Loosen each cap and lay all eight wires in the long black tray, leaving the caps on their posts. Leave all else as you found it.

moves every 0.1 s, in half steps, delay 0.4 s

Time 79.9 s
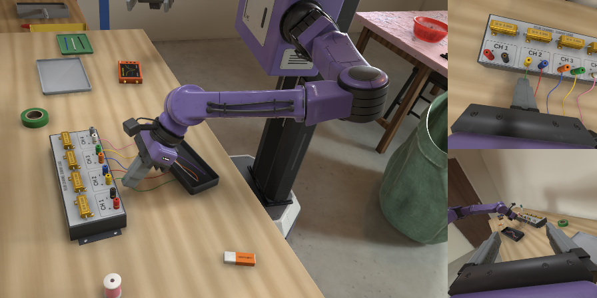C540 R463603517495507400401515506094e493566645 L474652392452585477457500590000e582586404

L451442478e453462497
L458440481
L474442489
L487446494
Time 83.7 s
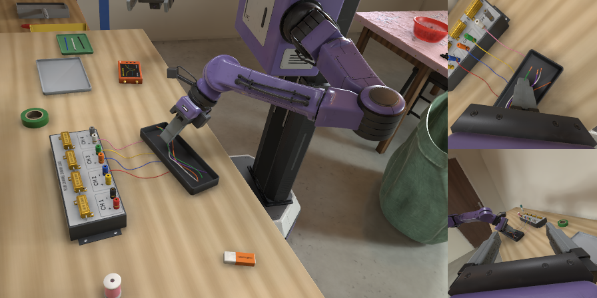C540 R463603517495507400401515506094e492566645 L489650431449586491542534584000e595596407

hold
hold
hold
hold
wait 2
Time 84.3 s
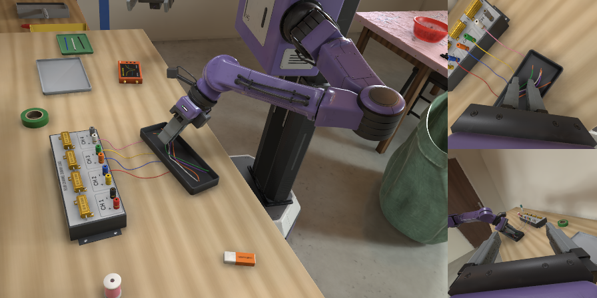C540 R463603517495507400401515506094e492566645 L489650431449586491542534584018e595596407

L500476500
L499454497500498500500
L490444483505486502500
L482450466510472502500
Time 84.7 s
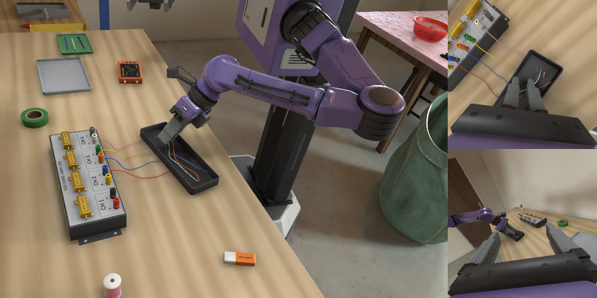C540 R463603517495507400401515506094e492566645 L489650431449586491542534584018e595596407

L473468448515462505500
L468482440517456505500
L466496434519456506500
L465502432519454506500
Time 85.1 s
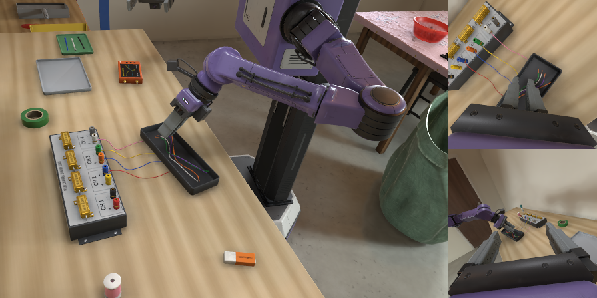C540 R463603518495507400401515506094e492566645 L488643429449585490537533587018e595596407

L467508431519454506500
L467508431518454508500
L466508433518454508500
L466510433518454508500
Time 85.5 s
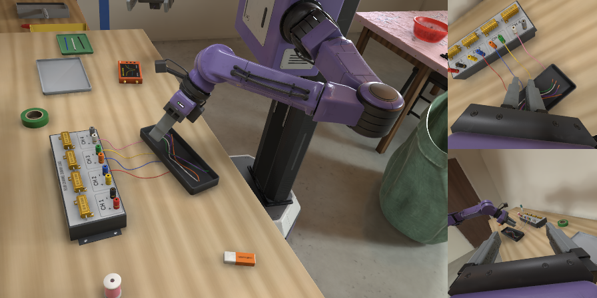C540 R463603517495507400401515506094e492566645 L483641420450585486515524596018e592593406

L464512434517454505500
L465518436517454505500
L463528444519454506500
L465540456516456507500
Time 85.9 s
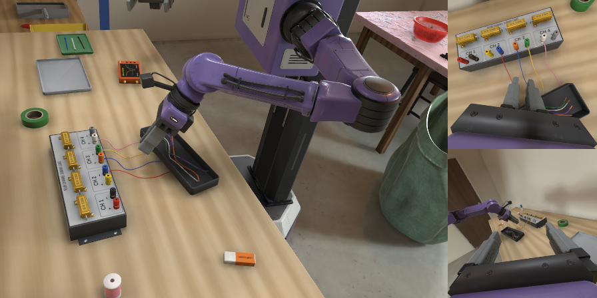C540 R463603517495507400401515506094e492566645 L478643409450585483490514598018e588589404

L469544471513466506500
L475542482
L483528490504490502500
L491516496
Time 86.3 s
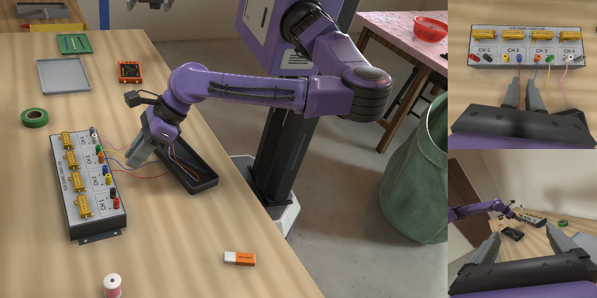C540 R463603517495507400401515506094e492566645 L473646401452585479469505595018e582585404

hold
hold
hold
L500500500500500500497
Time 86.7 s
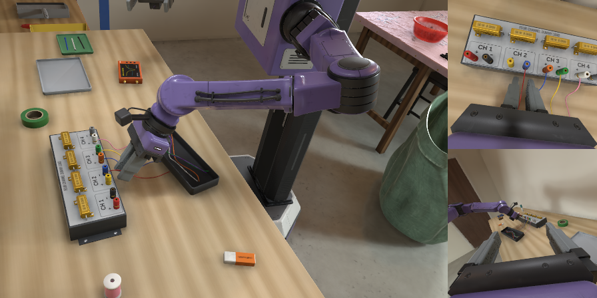C540 R463603517495507400401515506094e492566645 L469652397453585477457500590018e575581404

hold
L500500500500500500496
hold
L500498500500500500497
hold
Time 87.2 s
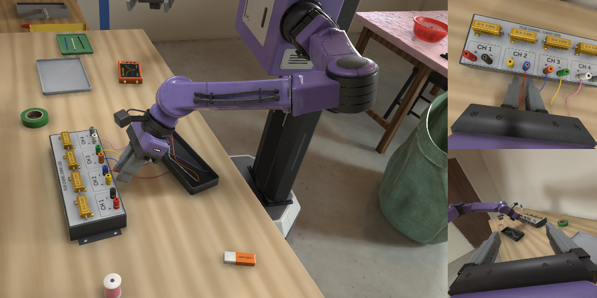C540 R463603517495507400401515506094e492566645 L469652397453585477457500590015e575581404

L500498500500500500497
hold
L500500500500500500497
hold
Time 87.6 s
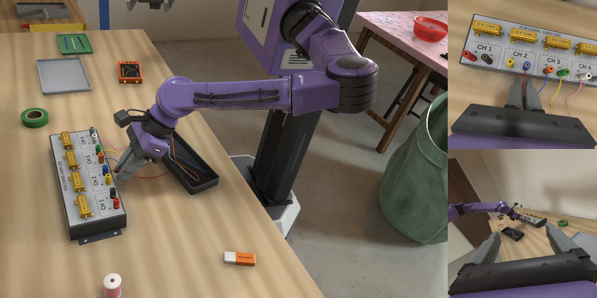C540 R463603517495507400401515506094e492566645 L469652397453585477457500590011e575581404

L502500501
L511500505
L520500509
L526498511
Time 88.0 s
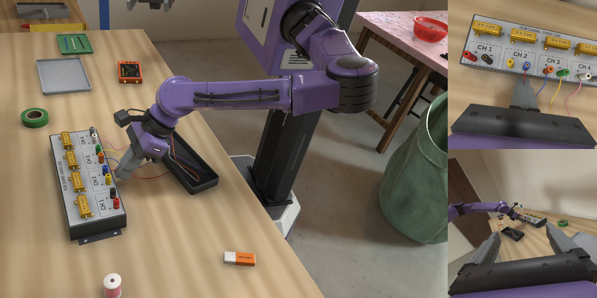C540 R463603517495507400401515506094e492566645 L469652397453585477457500590001e575581404

L524490511
L515470506
L499450502
L473442488
L447442476
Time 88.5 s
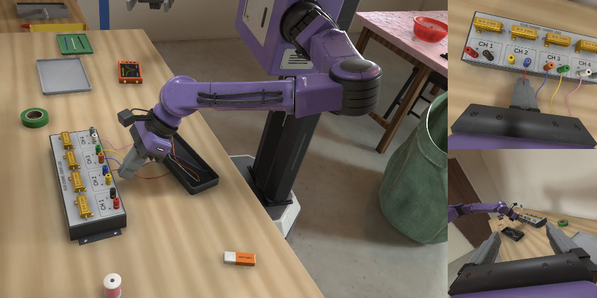C540 R463603517495507400401515506094e492566645 L471652398453585477457500590001e578583403

L440446473
L447446476
L467444485
L482444492
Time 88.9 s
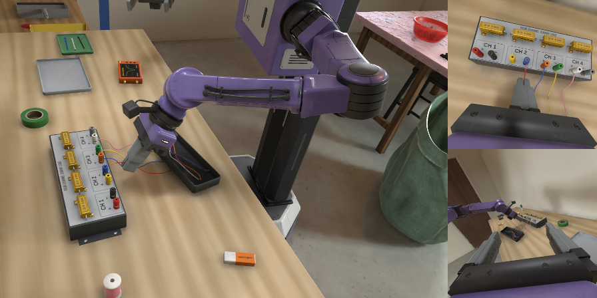C540 R464603517495507400401515506094e492566645 L471645398453585477457500590001e577581404

L493456497
hold
hold
hold
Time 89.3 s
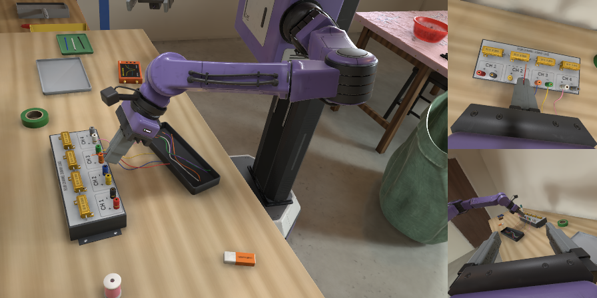C540 R463603517495507400401515506094e492566645 L463637395453586478457500590001e572576404

hold
L511504516495514498500
L521506531491530496500
L530510546485542494500e537530495
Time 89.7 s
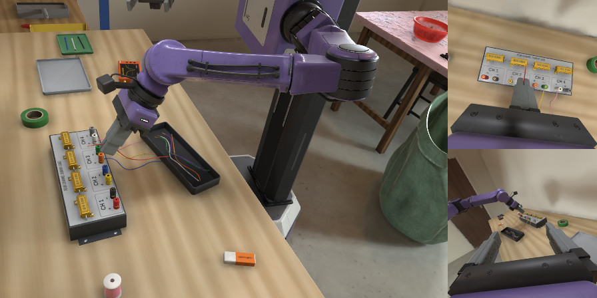C540 R463603517495507400401515506094e492566645 L462633394453585477457500590001e572575404

L535510550484548493500e539534496
L536510551484550493500e534534498
L535510550484550493500
L534510552484550493500
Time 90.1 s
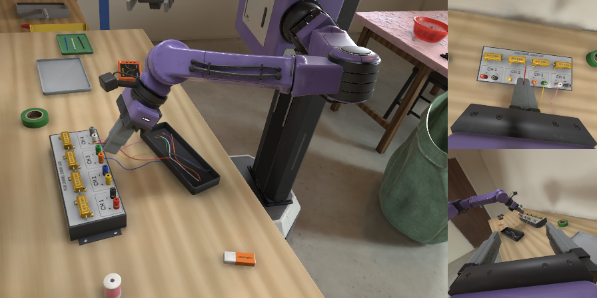C540 R463603517495507400401515506094e492566645 L465634398452585480468504594001e574577404

L536510553484550493500
L536510553483550490500
L536510551483550490500
L536510553484550491500
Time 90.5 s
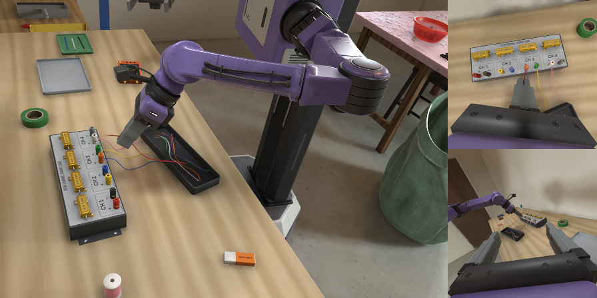C540 R463603517495507400401515506094e492566645 L469635405451586484490513599001e579581404

L536512551484548493500
L536512553484550493500
L538512552484550493500
L538512552484550491500
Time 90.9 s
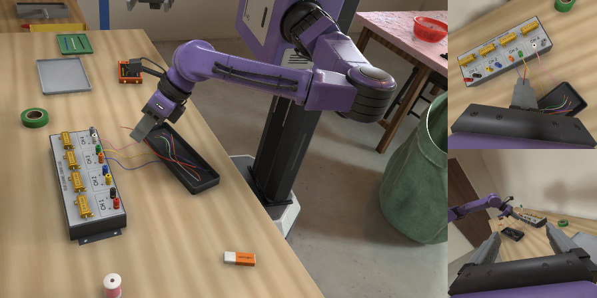C540 R463603517495507400401515506094e492566645 L476637414452587490521523595001e585586404

L538512552484548491500
L536512551484548491500
L535516550484548491500
L530530542487538494500
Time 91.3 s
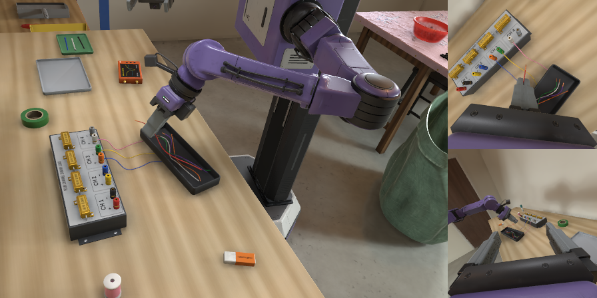C540 R463603517495507400401515506094e492566645 L481639422453588495546530583001e589590405

L525546533491526496500
L517558521
L508558512
L504542506
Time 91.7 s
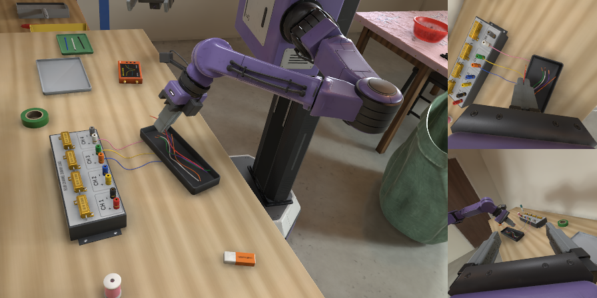C540 R463603517495507400401515506094e492566645 L486640429456590498565533568001e590591405

hold
hold
hold
hold
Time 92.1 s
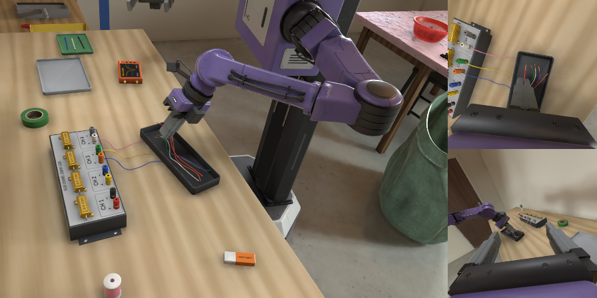C540 R463603517495507400401515506094e492566645 L488650432457590499571534562001e591593405

L500500500500500500517
hold
hold
hold
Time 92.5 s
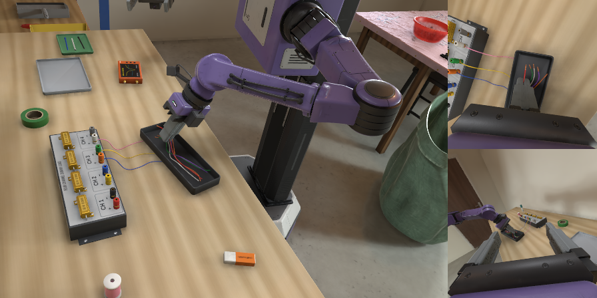C540 R463603517495507400401515506094e492566645 L489651433457590499571534562001e591593405

hold
hold
hold
hold
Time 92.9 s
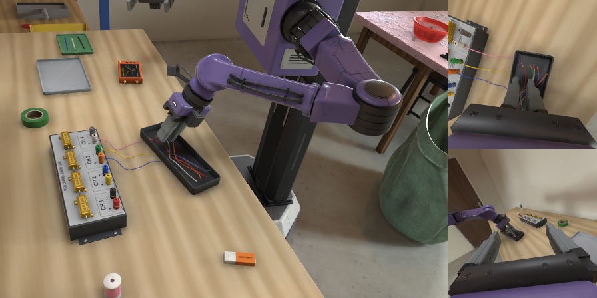C540 R463603517495507400401515506094e492566645 L489651433457590499571534562018e591593405

hold
hold
hold
L500476500
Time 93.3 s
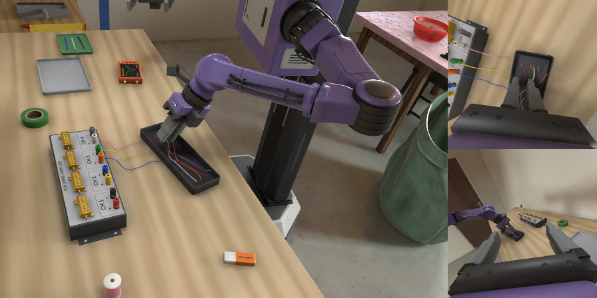C540 R463603517495507400401515506094e492566645 L489651433457590499571534562018e591593405

L500458500503494499500
L500456500520458500500
L500472500539418500500
L500488500555384500500
L497494497561372501500
L478486475546390505500
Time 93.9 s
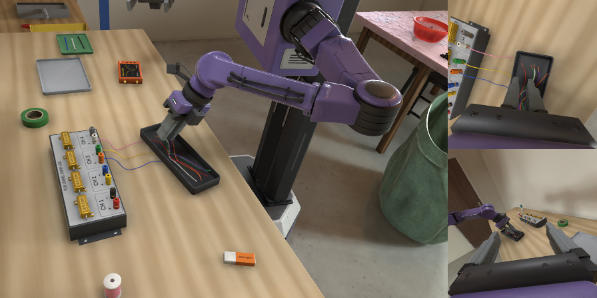C540 R463603517495507400401515506094e492566645 L489648432457590499570534562018e591593405

L457478450529416509500
L437482426513436510500
L424496409507446510500
L419508403502450510500
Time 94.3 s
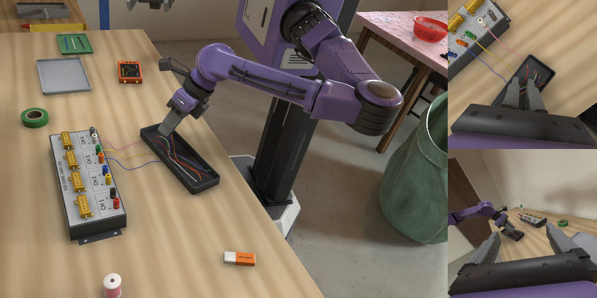C540 R463603517495507400401515506094e492566645 L488644432457590499522512597018e591592405

L419518403501452512500
L425530417501454512500
L436544437500460511500
L451548458499472506500
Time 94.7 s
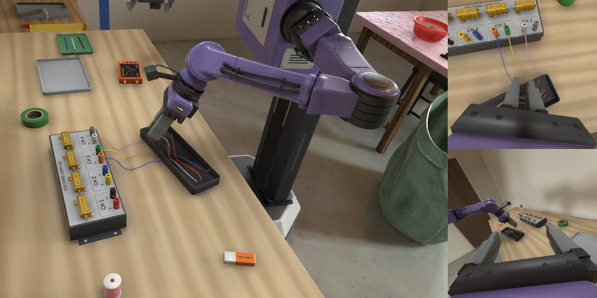C540 R463603517495507400401515506094e492566645 L479642421455589491485503599018e583585404

L465546476500484504500
L480532487
L492518494499498502500
hold
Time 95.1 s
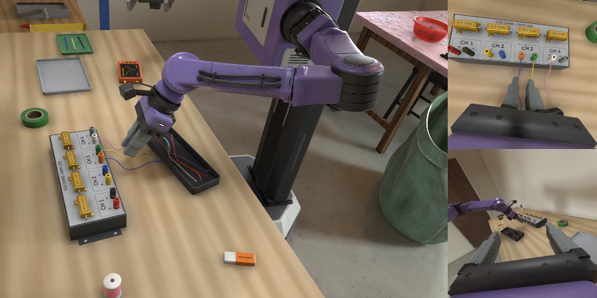C540 R463603517495507400401515506094e492566645 L469646409454587482464500593018e575579404

hold
hold
L500500500500500500497
L500500500500500500496
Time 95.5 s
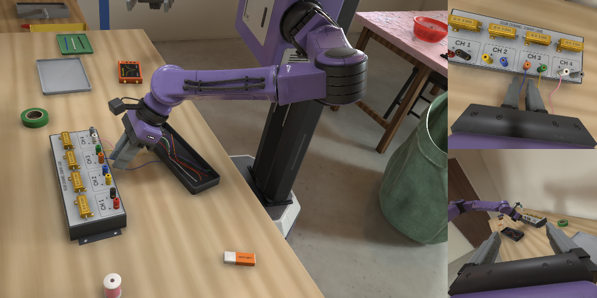C540 R463603517495507400401515506094e492566645 L465652406454586478457500590018e568578404

hold
L500500500500500500497
hold
L500500500500500500497
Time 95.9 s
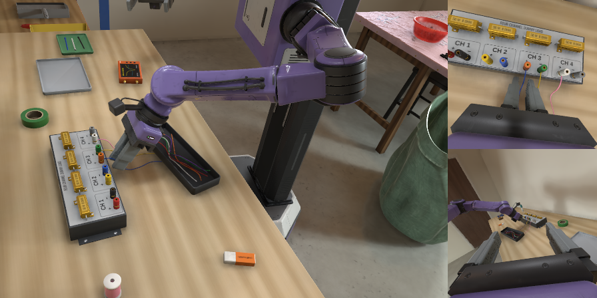C540 R463603517495507400401515506094e492566645 L465652406453586478457500590014e568578404

hold
L500500500500500500497
hold
hold
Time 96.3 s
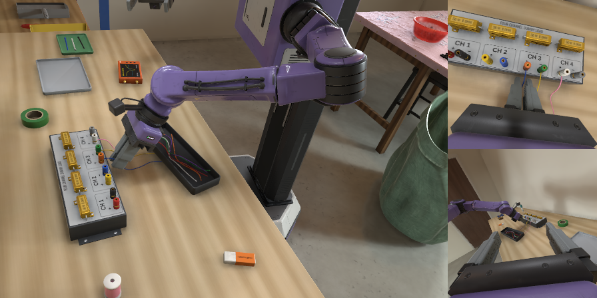C540 R463603517495507400401515506094e492566645 L465652406453586478457500590006e568578404

L502500501
L511500505
L520498509
L526496511
L523490512
L515472506
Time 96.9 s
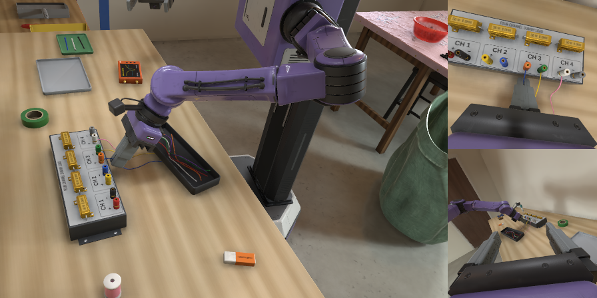C540 R463603517495507400401515506094e492566645 L465652406453586478457500590001e568578404

L501452498
L478442481
L457446468
L449460462
